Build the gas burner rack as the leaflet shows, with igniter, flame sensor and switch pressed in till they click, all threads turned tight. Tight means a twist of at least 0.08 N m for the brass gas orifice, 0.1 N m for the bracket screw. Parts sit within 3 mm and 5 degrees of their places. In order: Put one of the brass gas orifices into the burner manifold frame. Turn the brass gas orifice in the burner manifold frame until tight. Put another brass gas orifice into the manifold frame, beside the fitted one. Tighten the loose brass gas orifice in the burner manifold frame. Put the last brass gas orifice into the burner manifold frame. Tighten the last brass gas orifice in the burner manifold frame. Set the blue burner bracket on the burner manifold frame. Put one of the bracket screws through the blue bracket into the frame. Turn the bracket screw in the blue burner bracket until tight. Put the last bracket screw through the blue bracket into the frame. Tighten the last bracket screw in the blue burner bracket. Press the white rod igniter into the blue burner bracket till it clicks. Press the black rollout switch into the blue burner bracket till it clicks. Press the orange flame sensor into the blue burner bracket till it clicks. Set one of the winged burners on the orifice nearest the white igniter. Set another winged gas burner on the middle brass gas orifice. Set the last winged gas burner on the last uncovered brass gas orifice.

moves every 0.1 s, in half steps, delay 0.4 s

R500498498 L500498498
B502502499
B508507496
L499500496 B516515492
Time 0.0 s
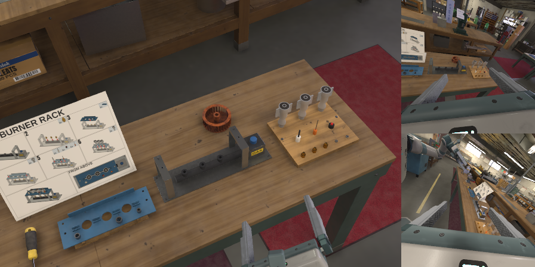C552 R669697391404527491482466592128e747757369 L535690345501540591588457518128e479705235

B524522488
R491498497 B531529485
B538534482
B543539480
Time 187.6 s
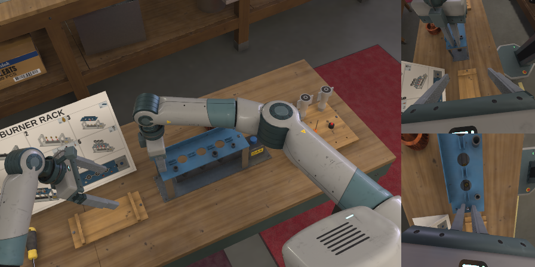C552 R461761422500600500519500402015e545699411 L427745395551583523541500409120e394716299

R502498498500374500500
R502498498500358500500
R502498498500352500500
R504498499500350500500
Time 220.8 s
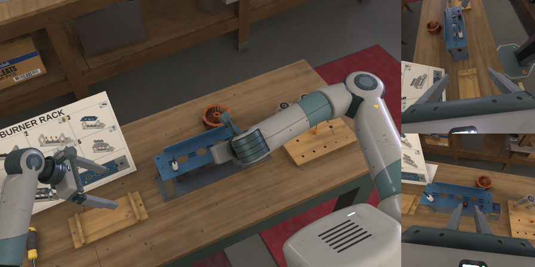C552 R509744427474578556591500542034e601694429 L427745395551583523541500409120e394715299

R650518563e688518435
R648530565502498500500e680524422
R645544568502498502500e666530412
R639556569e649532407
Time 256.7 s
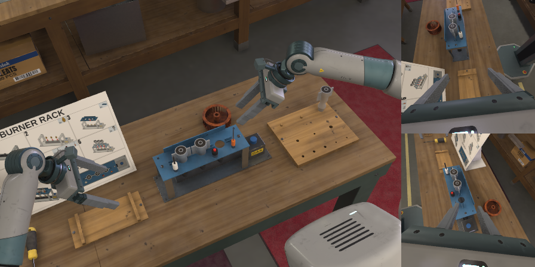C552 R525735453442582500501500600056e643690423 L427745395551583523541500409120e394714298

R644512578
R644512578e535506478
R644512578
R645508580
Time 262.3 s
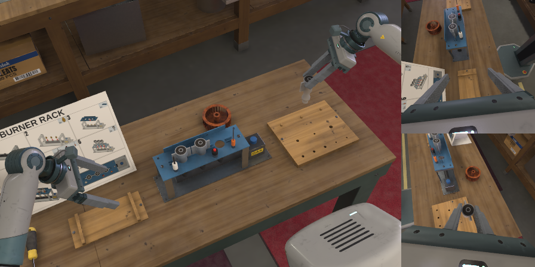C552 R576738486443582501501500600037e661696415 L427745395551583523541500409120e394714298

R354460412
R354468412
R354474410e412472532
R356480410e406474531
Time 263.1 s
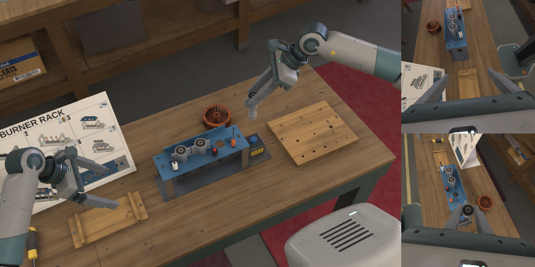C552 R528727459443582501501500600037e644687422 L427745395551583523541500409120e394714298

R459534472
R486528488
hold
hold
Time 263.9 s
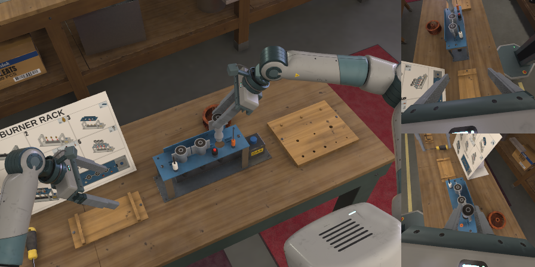C552 R504732443442582501501500600037e626686427 L427745395551583523541500409120e394714298

hold
R506498499
hold
hold
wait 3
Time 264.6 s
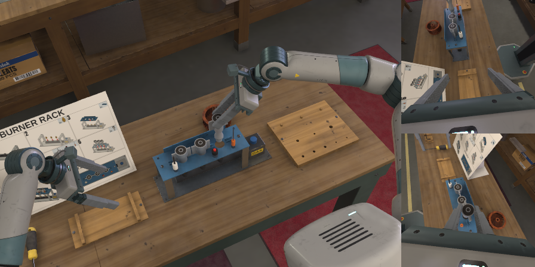C552 R504732443443582501501500600037e626686427 L427745395551583523541500409120e394714298

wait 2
R502514498
R504534497
R504554497
R504564499
R502568500
R502568498e498532502
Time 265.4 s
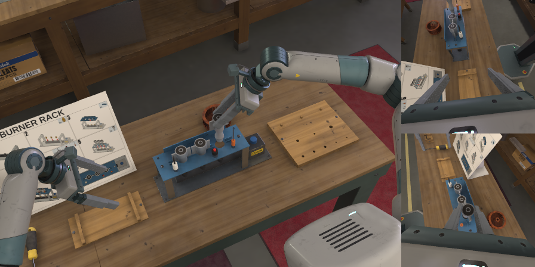C552 R504732443442582501501500600037e626686427 L427745395551583523541500409120e394714298

R502558498
R504546497
R504534497
R502526500
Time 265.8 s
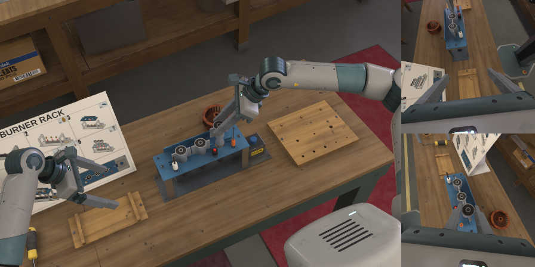C552 R504742444443582500501500600037e627691427 L427745395551583523541500409120e394714298

R502516498
R502508498
hold
hold
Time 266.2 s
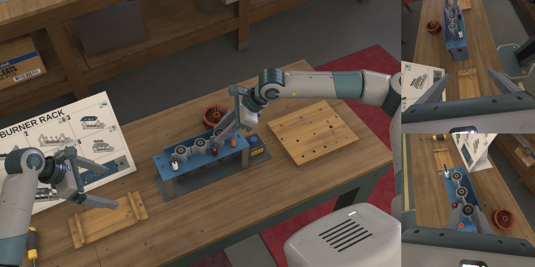C552 R504751443443582501501500600037e627695427 L427745395551583523541500409120e394714298

R502500500500500500510
hold
hold
R502498498
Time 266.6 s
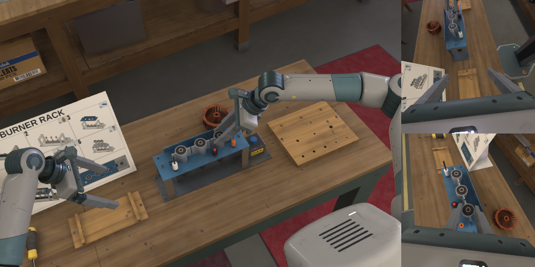C552 R504753443442582501501500600037e627696428 L427745395551583523541500409120e394714298

hold
hold
R510474498
R520446497
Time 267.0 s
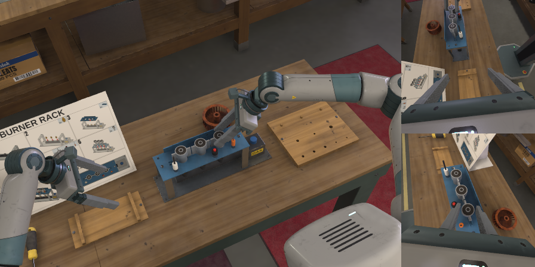C552 R504753443443582501501500600047e627696428 L427745395551583523541500409120e394714298

R531410491
R542392481500504500500
R545402462500522502500
R544424446501544504500e543438481
R542448432501562506500e538452484
R540464423501570506500e517482493
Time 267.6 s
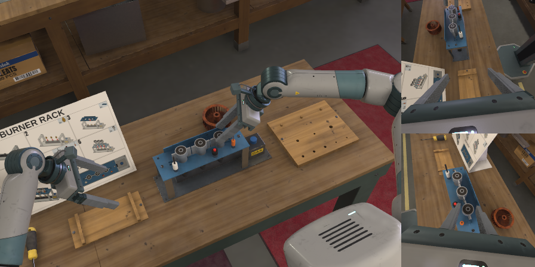C552 R506747443442582501501500600047e629693427 L427745395551583523541500409120e394714298

R538476421501572506500e491512506
R532486432501562506500e473516510
R524488449501546506500
R515494469501528504500
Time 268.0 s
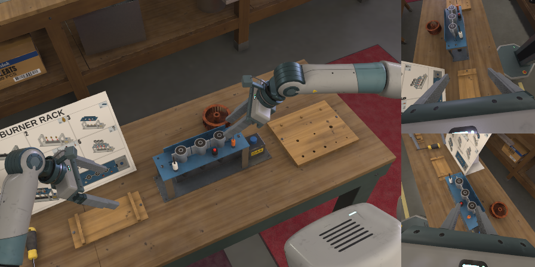C552 R513733436443581513520499598047e637684424 L427745395551583523541500409120e394714298

hold
hold
R502498498
R502498498
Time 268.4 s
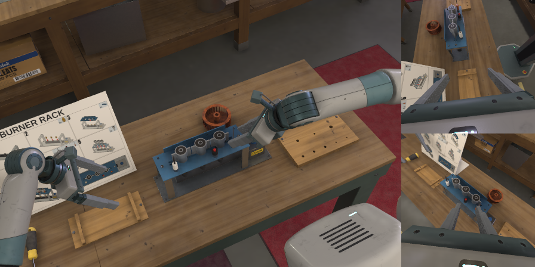C552 R518730425448579533553499585047e635685425 L427745395551583523541500409120e394714298

hold
hold
hold
hold
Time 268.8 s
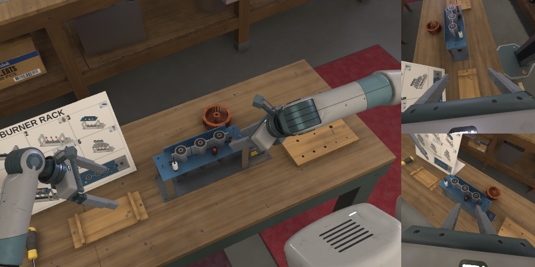C552 R519730423450578536558500581047e634684425 L427745395551583523541500409120e394714298

hold
hold
hold
hold
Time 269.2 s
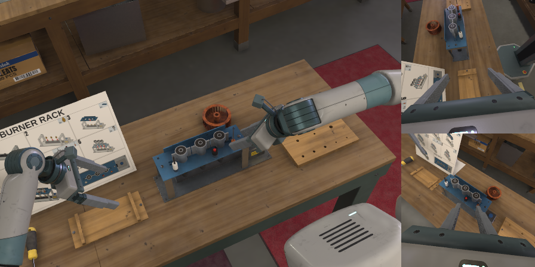C552 R519730423450578536558500581047e633684425 L427745395551583523541500409120e394714298

hold
hold
hold
hold
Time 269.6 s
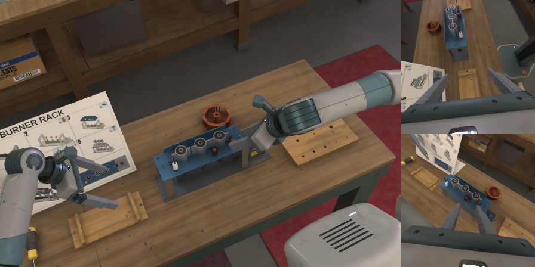C552 R519730423450578536558500581047e633684425 L427745395551583523541500409120e394714298

done
